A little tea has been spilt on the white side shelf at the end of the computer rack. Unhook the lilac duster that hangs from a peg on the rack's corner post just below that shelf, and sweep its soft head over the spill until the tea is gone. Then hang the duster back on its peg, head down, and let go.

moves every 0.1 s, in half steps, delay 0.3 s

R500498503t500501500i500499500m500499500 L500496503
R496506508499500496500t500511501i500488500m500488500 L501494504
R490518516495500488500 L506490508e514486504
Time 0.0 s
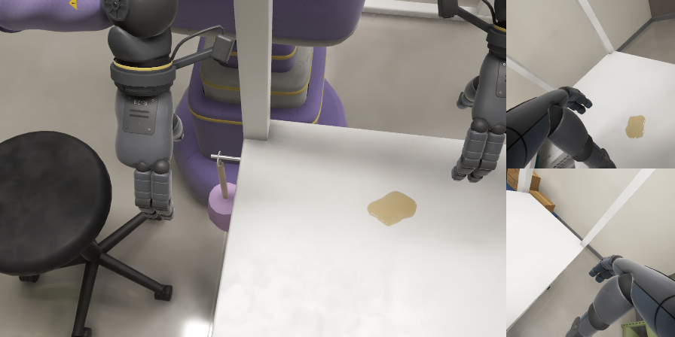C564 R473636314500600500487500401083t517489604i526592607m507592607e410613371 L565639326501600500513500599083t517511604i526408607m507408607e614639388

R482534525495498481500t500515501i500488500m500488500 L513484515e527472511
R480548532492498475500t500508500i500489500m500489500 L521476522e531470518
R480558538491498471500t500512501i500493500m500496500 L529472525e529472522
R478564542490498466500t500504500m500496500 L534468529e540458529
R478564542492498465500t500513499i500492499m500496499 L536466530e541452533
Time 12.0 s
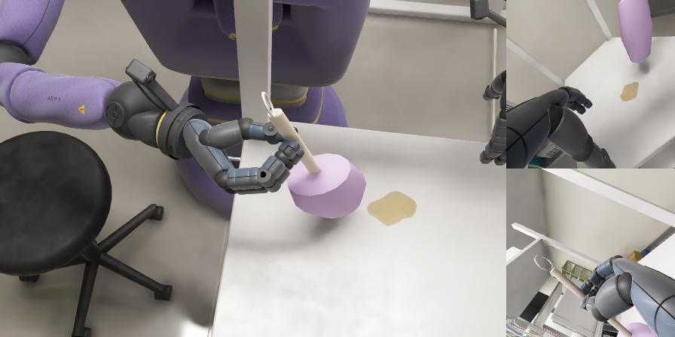C564 R510613309594467513516507402001t516531605i526547606m507547606e403651363 L582654339500600500514500599083t517511604i526408607m507408607e629659399

R567532477498484486500
R545528488497490490500
R527524495498494494500
R513514500t507533481m500485491
hold
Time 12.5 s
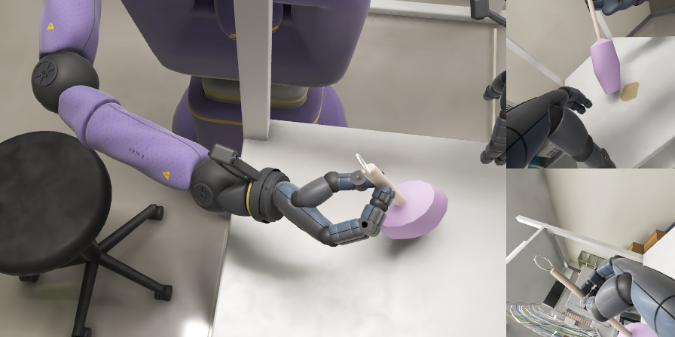C564 R532622302584454529534502406001t516531605i526547606m507547606e429650357 L582654339500600500514500599083t517511604i526408607m507408607e629658399

hold
hold
hold
hold
hold
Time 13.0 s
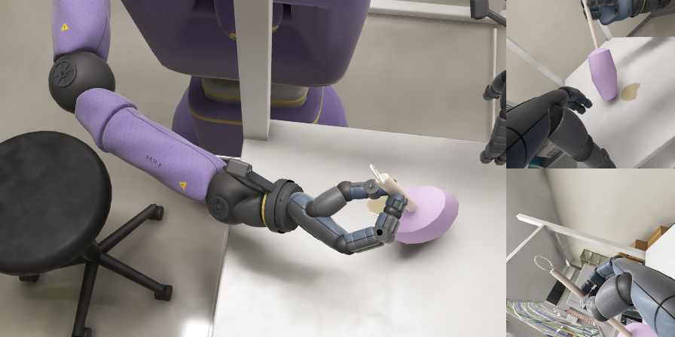C564 R535625301583453531535501406001t517531605i526547606m507547606e435651357 L582654339500600500514500599083t517511604i526408607m507408607e629658399

hold
R493502511e492498499
R490506522e481506503
R484504540e467522507
R476500559e455538515
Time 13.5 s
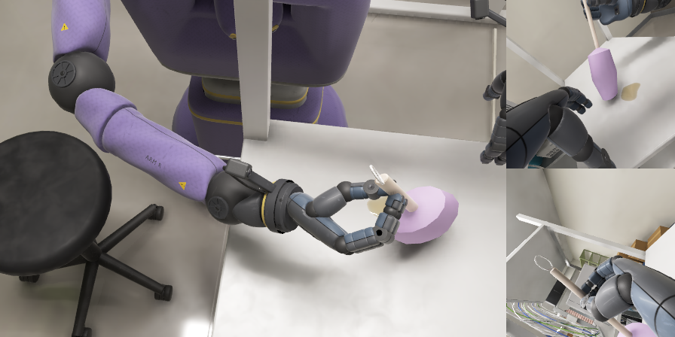C564 R535625301583453531535501406001t517531605i526547606m507547606e435651357 L582654339500600500514500599083t517511604i526408607m507408607e629658399

R473500570
R470498573
R468498558
R466498537
R464498507
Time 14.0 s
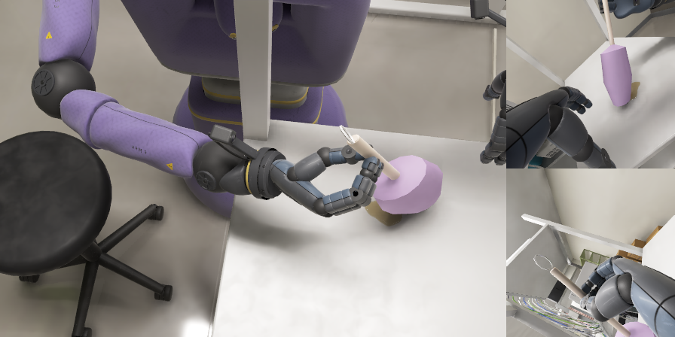C564 R529627315583453530535501406001t517531605i526547606m507547606e425659361 L582654339500600500514500599083t517511604i526408607m507408607e629658399

R468496480
R488494458
R511496444
R524496435
R526496434m500484490
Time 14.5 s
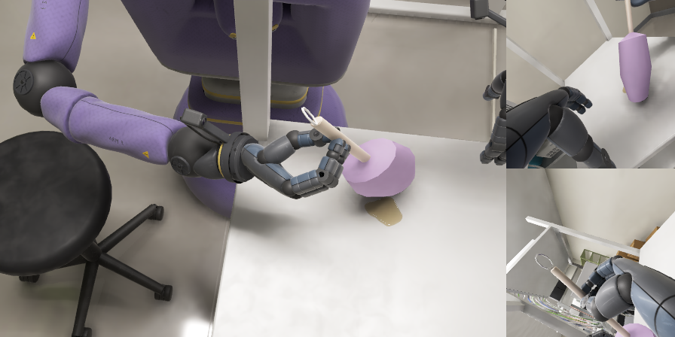C564 R521627317583453531535501406001t517531605i526547606m507547606e416663364 L582654339500600500514500599083t517511604i526408607m507408607e629658399

R513496444
R500496456
R478494471
R462494492
R459498519
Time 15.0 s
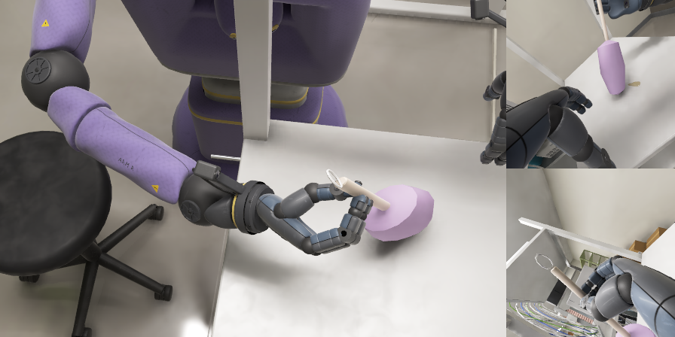C564 R526627300583453531536501407001t517531605i526547606m507547606e426649357 L582654339500600500514500599083t517511604i526408607m507408607e629658399

R468498545
R472498563
R471498571
R473498567
R475496557500500500500
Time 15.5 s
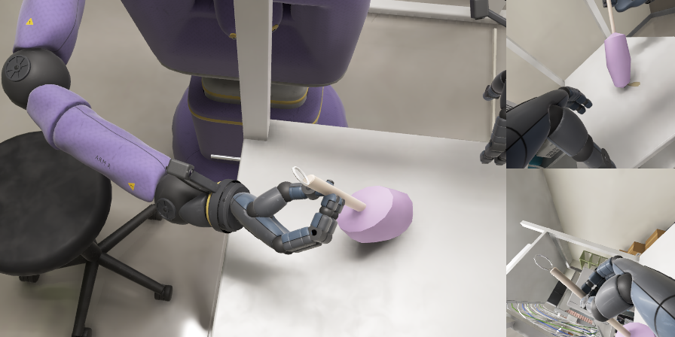C564 R518627303583453531535501406001t517531605i526547606m507547606e419649358 L582654339500600500514500599083t517511604i526408607m507408607e629658399

R472484539500502503500
R464468520502506506500
R443454516503514513500
R427450522503520516500
R428456524503520516500
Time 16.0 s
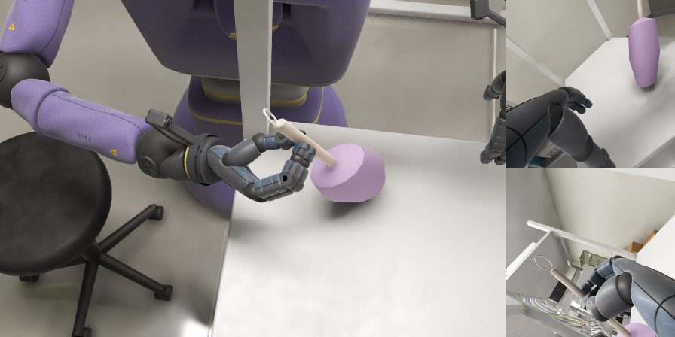C564 R510625317584454529533502406001t517531605i526547606m507547606e406659365 L582654339500600500514500599083t517511604i526408607m507408607e629658399

R441466520502516514500
R466480513
R490492506498502501500
hold
hold
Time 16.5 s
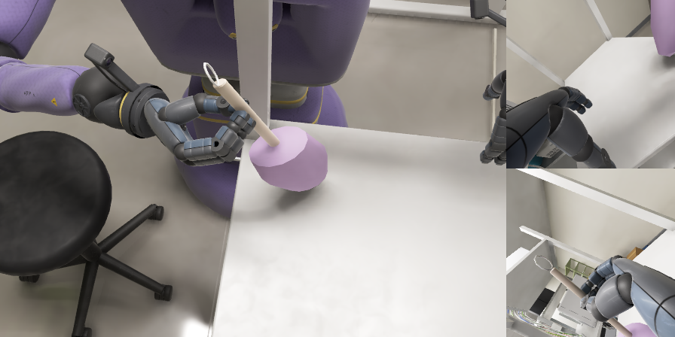C564 R494615321593466514517508402001t517531605i526547606m507547606e393659372 L582654339500600500514500599083t517511604i526408607m507408607e629658399

hold
hold
hold
hold
R500498503
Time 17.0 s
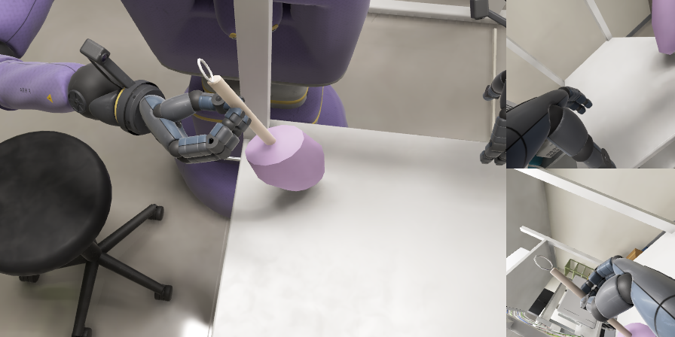C564 R494614321593466514517507402001t517531605i526547606m507547606e392659373 L582654339500600500514500599083t517511604i526408607m507408607e629658399

hold
hold
R476486509501508504500
R450474518502514512500e460480521
R427468525500518516500e433458533
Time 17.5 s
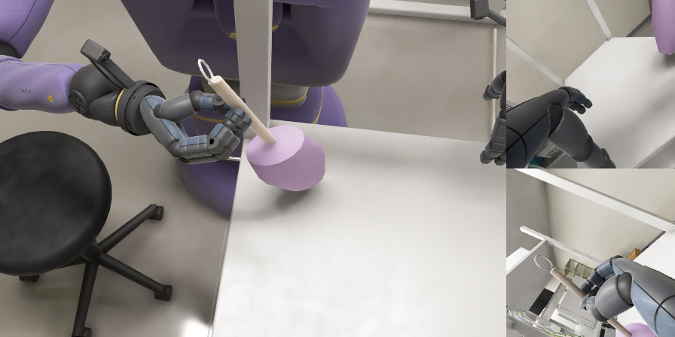C564 R494615321593466514517507402001t517531605i526547606m507547606e392659373 L582654339500600500514500599083t517511604i526408607m507408607e629658399

R415466527497518518500e422446544
R411476528497514518500
R415488527496510517500
R431510524495504512500
R450532521495498509500
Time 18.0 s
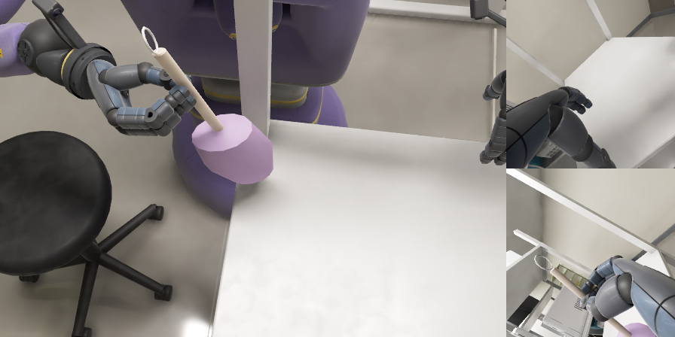C564 R477609325598479500502508400001t517531605i526547606m507547606e379652380 L582654339500600500514500599083t517511604i526408607m507408607e629659399

R464560520495494507500t508533482i500477485m500483489
R478580521497490505500
R490596522497490503500
R497600521498492501500
R504604523
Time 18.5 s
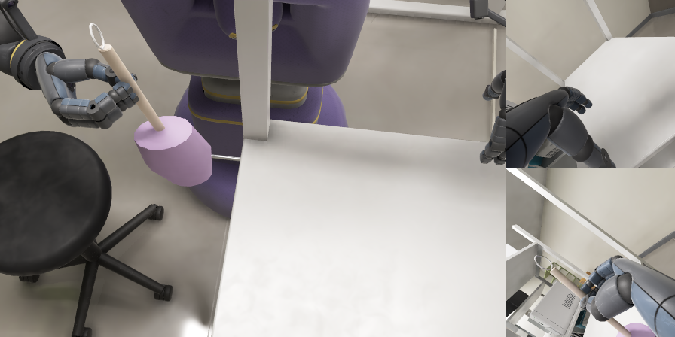C564 R462619331599489501501504400001t517531605i526547606m507547606e364643398 L582654339500600500514500599083t517511604i526408607m507408607e629658399

R508600525498496501500
R509600526498496501500
R509602526500498503500
R509602526
R509600526500502503500
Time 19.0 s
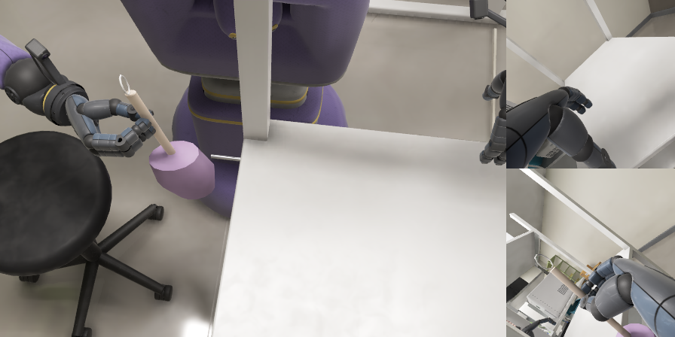C564 R462647337599490507507503400001t517531605i526547606m507547606e361648405 L582654339500600500514500599083t517511604i526408607m507408607e629658399

R509602526
R509598529500504503500e520556520
R509598529500506503500
R507600530500506503500
R507598530498506504500
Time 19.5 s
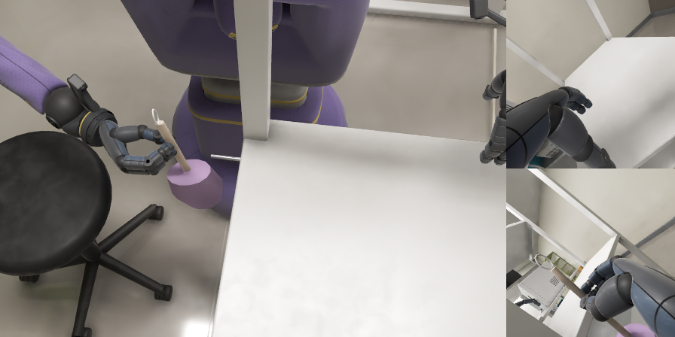C564 R464675343599491506506503400001t517531605i526547606m507547606e364661409 L582654339500600500514500599083t517511604i526408607m507408607e629658399

R507598530498508504500
R507600530498510504500
R506598532500510506500
R507596533500512506500
R507594533498512504500
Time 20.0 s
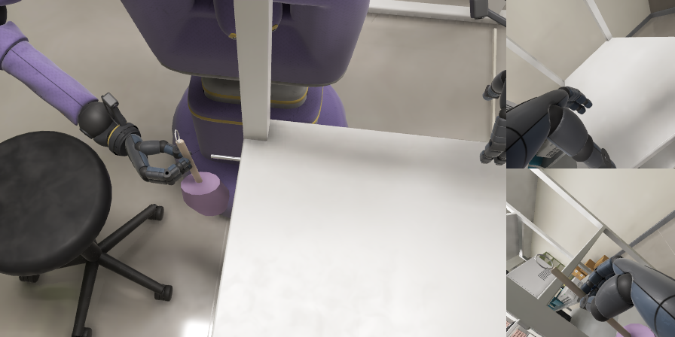C564 R467703351600494499499502400001t517531605i526547606m507547606e371675416 L582654339500600500514500599083t517511604i526408607m507408607e629658399

R506584529498512504500
R506572526500510503500
R508554519500508503500
R509536514500506503500
R505516506
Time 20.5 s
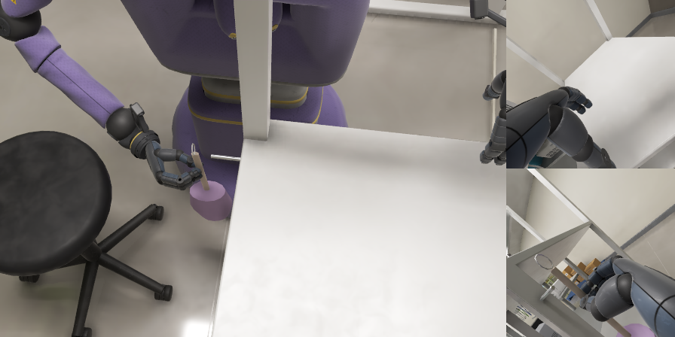C564 R468729359599499488488500401001t517531605i526547606m507547606e381688423 L582654339500600500514500599083t517511604i526408607m507408607e629658399

hold
hold
hold
hold
hold
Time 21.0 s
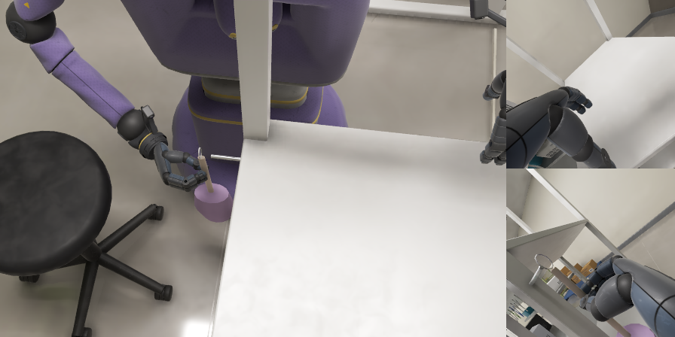C564 R470736361599500484484500401001t517531605i526547606m507547606e386692425 L582654339500600500514500599083t517511604i526408607m507408607e629658399

R500498500
hold
hold
R510496497
R520496493
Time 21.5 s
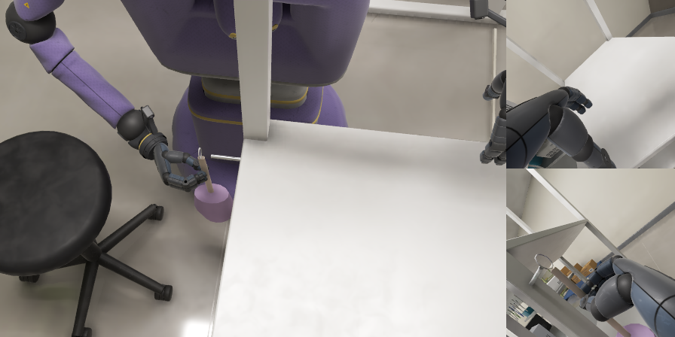C564 R470736361599500484484500401001t517531605i526547606m507547606e386692425 L582654339500600500514500599083t517511604i526408607m507408607e629658399

R526498494
R527498495
R527498495
R524500498
R517506499
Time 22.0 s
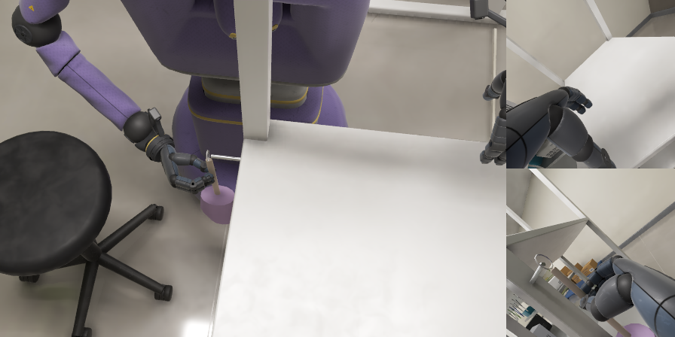C564 R474736360599500485485500401001t517531605i526547606m507547606e388694424 L582654339500600500514500599083t517511604i526408607m507408607e629658399

R508510501t506533482i500478486m500483488
R501506502
hold
hold
R501498502
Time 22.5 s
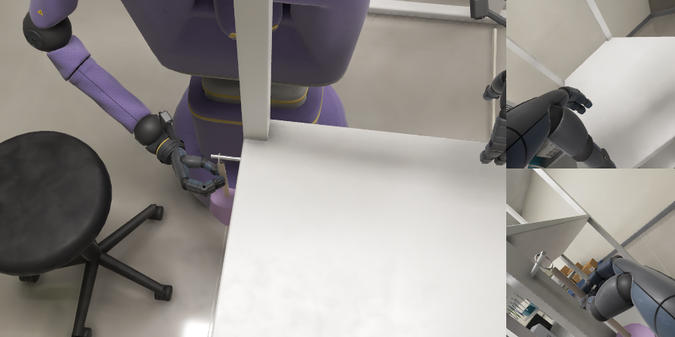C564 R479738359599500484484500401001t517531605i526547606m507547606e393697424 L582654339500600500514500599083t517511604i526408607m507408607e629658399

Rt505526489i500483491m500486492
Rt502509497i500494497m500495497
R498498501t500499500i500501500m500501500
Rt500497500i500504500m500504500
Rt500496500i500505500m500505500
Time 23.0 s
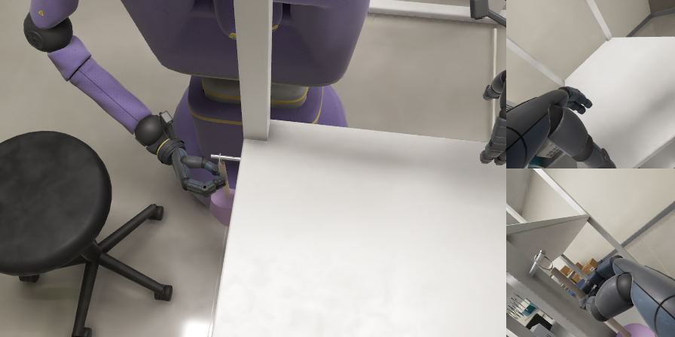C564 R479738359599500484484500401002t517530605i526547606m507547606e393697423 L582654339500600500514500599083t517511604i526408607m507408607e629658399

Rt500485500i500518500m500516500
Rt500473499i500529500m500528500
Rt500477500m500524501
Ri500515500m500515500
Rt500495500
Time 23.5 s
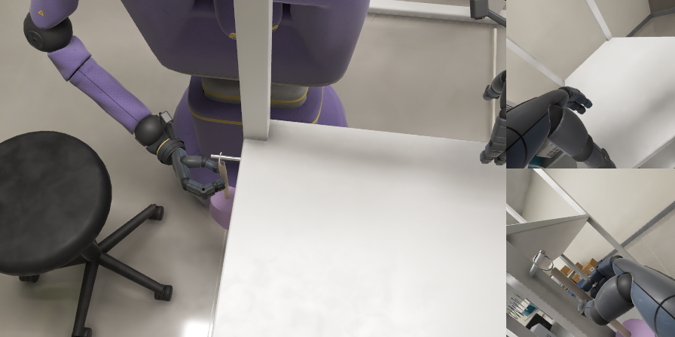C564 R479738359599500484484500401022t516521606i526558606m507558606e393697423 L582654339500600500514500599083t517511604i526408607m507408607e629658399

Ri500502500m500502500
hold
R497496503
R483494504
R468492506
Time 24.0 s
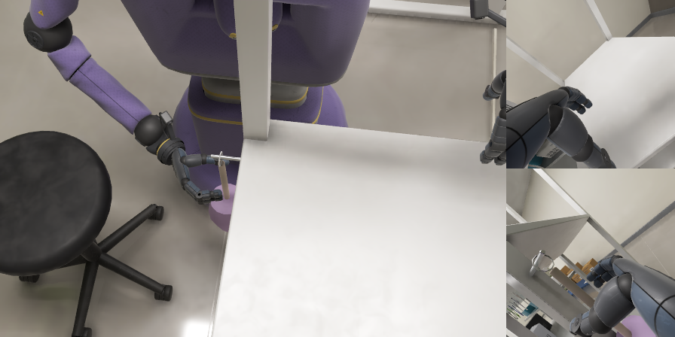C564 R479738359599500484484500401061t516502606i526578606m507578606e393697423 L582654339500600500514500599083t517511604i526408607m507408607e629658399

R452490509
R442488509
R439486512
R442486512
R452488509
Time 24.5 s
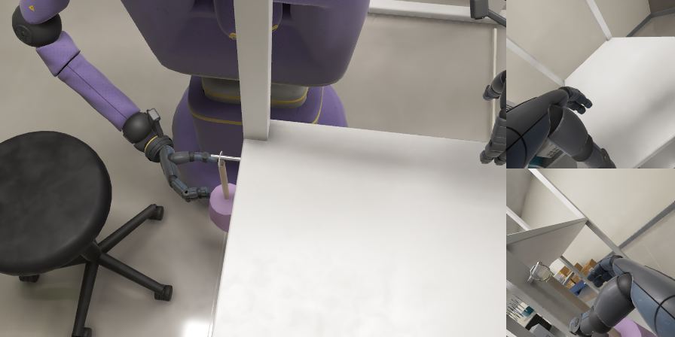C564 R471737360599500484484500401062t516501606i526579606m507579606e389694424 L582654339500600500514500599083t517511604i526408607m507408607e629658399

R463492505
R480494504
hold
hold
hold
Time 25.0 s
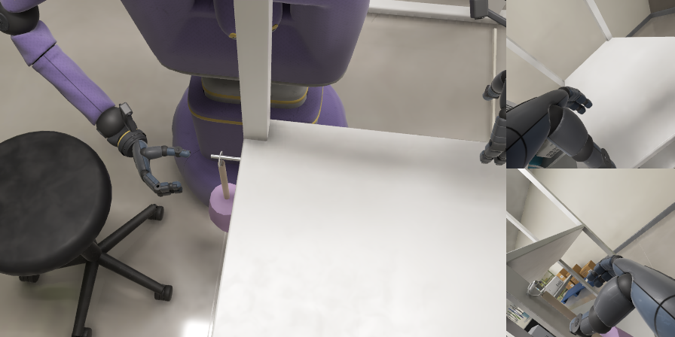C564 R458734362599500484484500401062t516502606i526579606m507579606e379687426 L582654339500600500514500599083t517511604i526408607m507408607e629658399

hold
hold
R501500502
hold
hold
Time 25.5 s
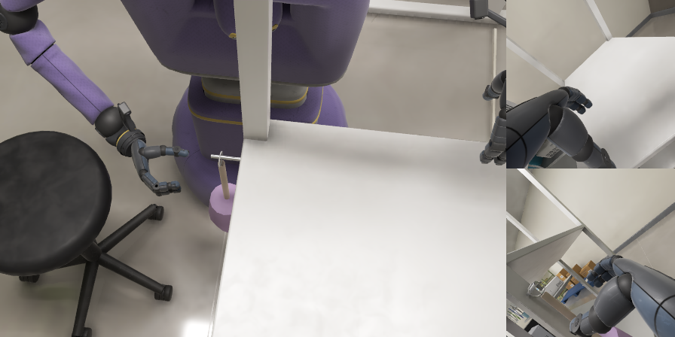C564 R458734362599500485485500401062t516502606i526579606m507579606e379687426 L582654339500600500514500599083t517511604i526408607m507408607e629658399

hold
hold
hold
hold
hold
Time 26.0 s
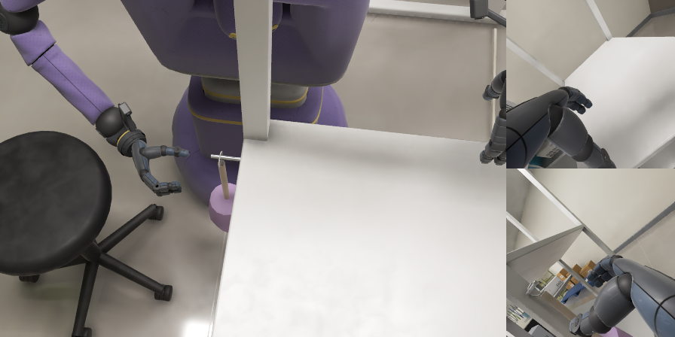C564 R458735362599500485485500401062t516502606i526579606m507579606e379687426 L582654339500600500514500599083t517511604i526408607m507408607e629658399

hold
hold
hold
hold
hold
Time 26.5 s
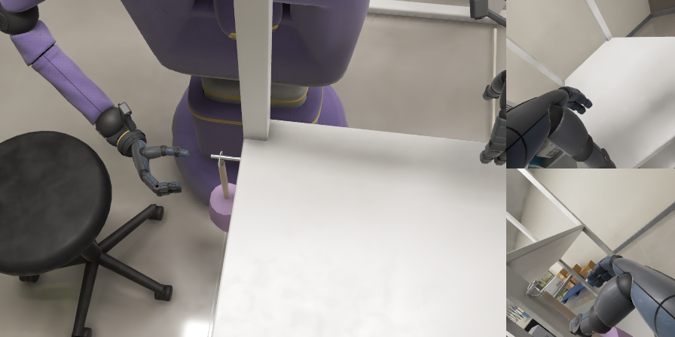C564 R458735362599500485485500401062t516502606i526579606m507579606e379687426 L582654339500600500514500599083t517511604i526408607m507408607e629658399

hold
hold
hold
hold
hold
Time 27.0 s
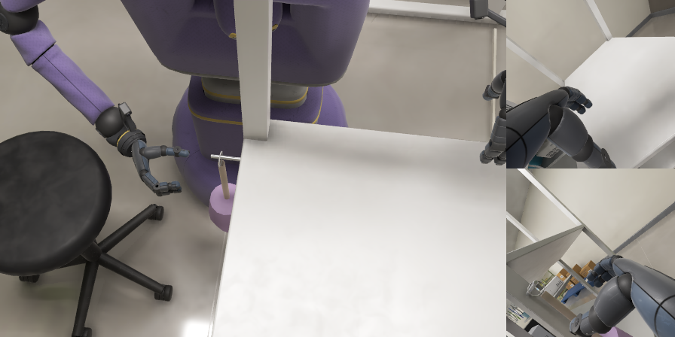C564 R458735362599500485485500401062t516502606i526579606m507579606e379687426 L582654339500600500514500599083t517511604i526408607m507408607e629658399

done
